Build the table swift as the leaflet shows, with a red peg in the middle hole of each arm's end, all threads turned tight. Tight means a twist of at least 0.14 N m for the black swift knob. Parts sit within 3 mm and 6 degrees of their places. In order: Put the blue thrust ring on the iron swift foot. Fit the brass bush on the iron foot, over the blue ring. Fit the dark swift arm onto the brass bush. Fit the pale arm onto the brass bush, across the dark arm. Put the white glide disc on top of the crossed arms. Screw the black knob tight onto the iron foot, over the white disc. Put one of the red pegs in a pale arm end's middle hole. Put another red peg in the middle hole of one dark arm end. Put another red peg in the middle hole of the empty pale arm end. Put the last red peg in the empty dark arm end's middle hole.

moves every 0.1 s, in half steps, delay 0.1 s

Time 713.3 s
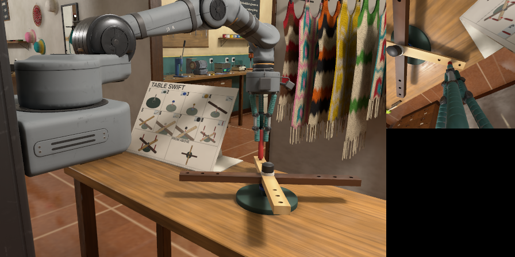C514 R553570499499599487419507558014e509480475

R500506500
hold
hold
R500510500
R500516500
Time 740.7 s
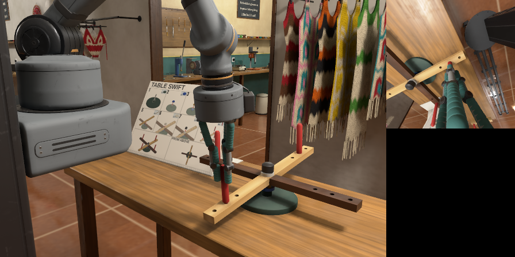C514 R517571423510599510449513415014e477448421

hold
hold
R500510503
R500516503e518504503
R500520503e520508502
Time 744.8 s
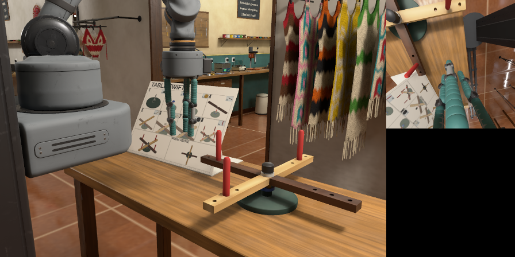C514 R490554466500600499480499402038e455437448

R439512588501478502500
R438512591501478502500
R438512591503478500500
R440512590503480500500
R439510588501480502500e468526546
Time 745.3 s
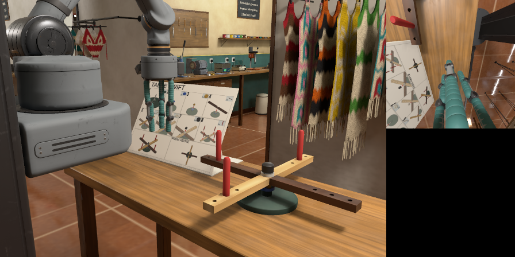C514 R473557491500600499501499400038e447441461

R441510589501478502500
R440512590503478500500
R440512590503478500500
R440512590503478500500
R440512590503480500500
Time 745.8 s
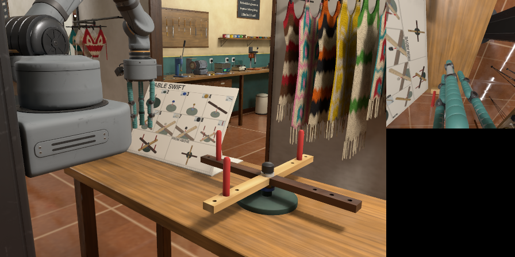C514 R455561518500600499523499403038e438450475

R440512590501480502500
R443512590501478502500
R444512592503478500500
R443512590504480502500
R448510581504482502500
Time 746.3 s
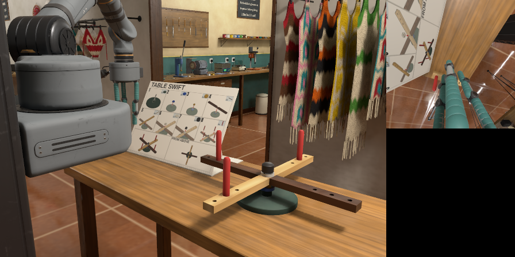C514 R440564540500600499540499408038e431463491

R462508563503484500500
R480504541501490502500
R494502518
hold
hold
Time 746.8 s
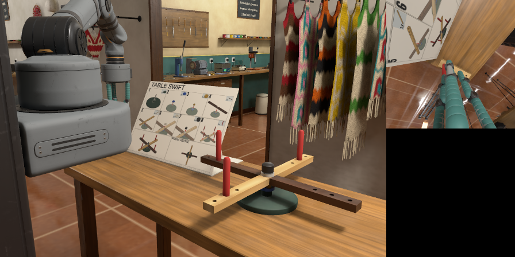C514 R432565551500600499549499413038e430471497

hold
B500504500
B500515500
B500526500
B500527500
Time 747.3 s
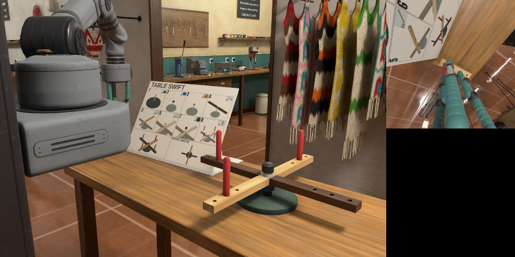C514 R429565555499600500549500413038e426471500

B500517500
hold
hold
hold
hold
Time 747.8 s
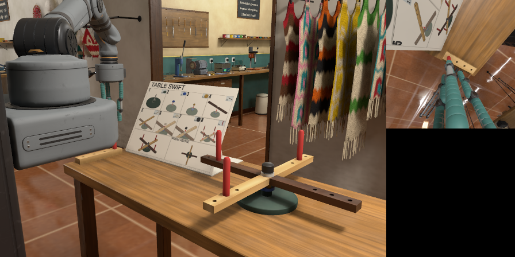C514 R426565558500600500549500413038e423471503

hold
hold
hold
hold
R498500501
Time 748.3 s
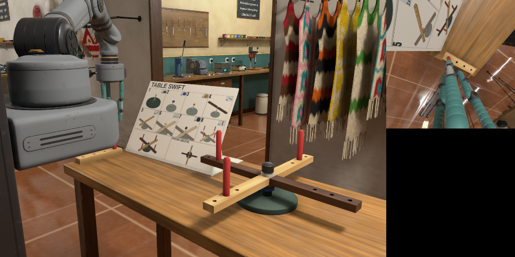C514 R426565558500600500549500413038e423471503

R498502501
R500516500
R500536503
R497550503
R500556503
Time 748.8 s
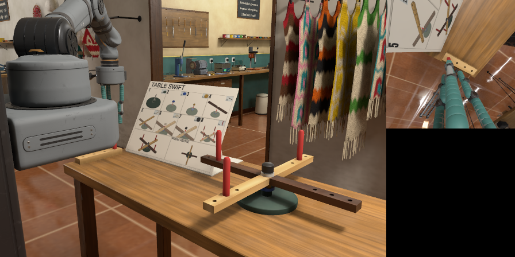C514 R425570559500600500549500413038e423475505

R500548500
R500532500
R500516500
R500506500
hold
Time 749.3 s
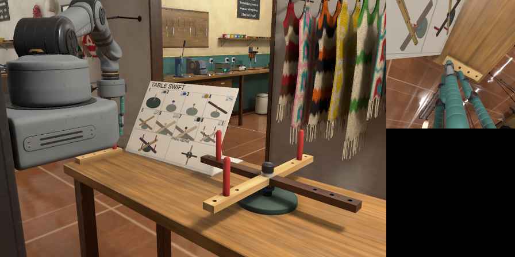C514 R425580559500600500549500413038e423479506

hold
R500500500500500500462
hold
hold
hold
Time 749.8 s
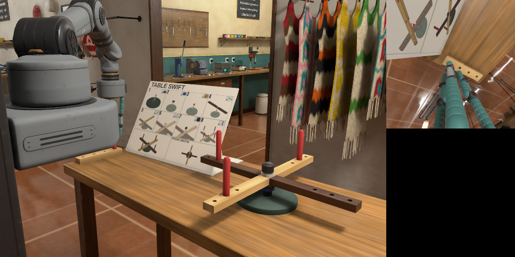C514 R425580559500600500549500413020e423479506

hold
hold
hold
hold
hold
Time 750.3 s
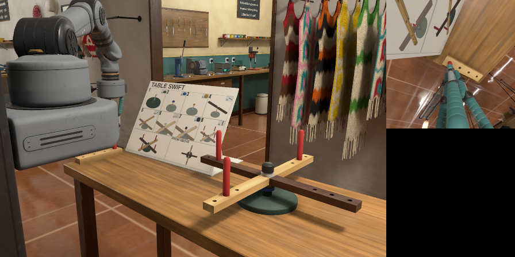C514 R425580559500600500549500413014e423479506

R500480500
R502450499
R512426487
R528416468499498498500
R548432449499494498500
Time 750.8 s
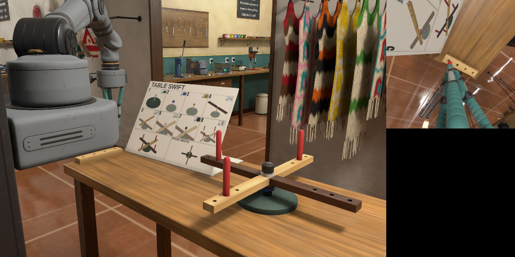C514 R428566556500600500549500413014e424468501

R564462430497492500500
R573486420498492501500
R578496419498492501500e535458452
R578498419497492500500e535466455
R575498418497492497500
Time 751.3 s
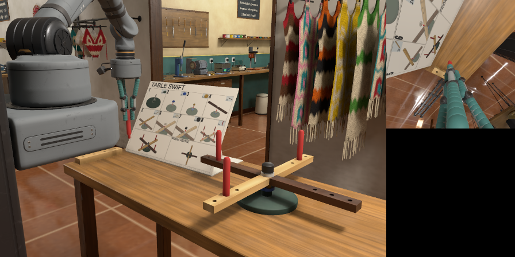C514 R449560533500600501556501417014e433453488

R575498418499492498500
R577498417497492500500
R578498419497492500500
R578498419497492500500
R576498420499492498500
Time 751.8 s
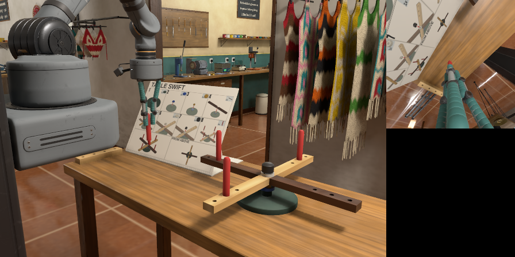C514 R468560512500600500562500422014e445444477

R576498420499492498500
R578498419497492500500
R576498420498492501500
R576498420500492500500
R575498418499492498500
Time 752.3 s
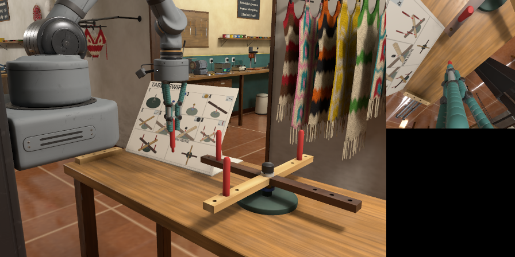C514 R491559488500600501569501427014e459440466

R577498417499492498500e545500460
R578498419499492498500
R578498421497492500500
R579498423497492500500
R581498426500492500500
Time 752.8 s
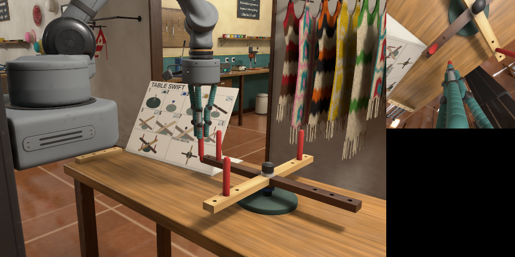C514 R510559468500600500574500432014e473440455

R584498426500492500500
R587498429499492498500
R591498434499492498500
R592498438499492498500
R593498440502492499500
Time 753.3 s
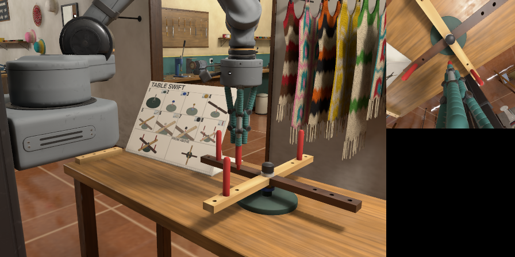C514 R536558448499600499579500439014e491444445

R596498443502492499500
R598498446500492497500
R598498449500492497500
R599498450500492497500
R599498450500492497500
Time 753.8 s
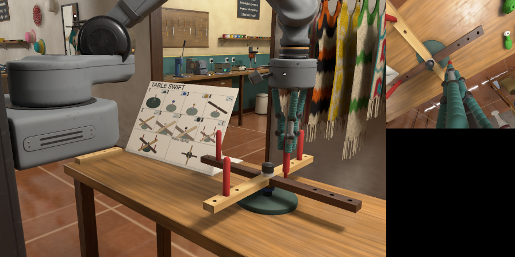C514 R560557434500600500583500445014e511451435

R596498450502492499500
R579506460502494499500
R553518473500496497500
R528518487
R509508498
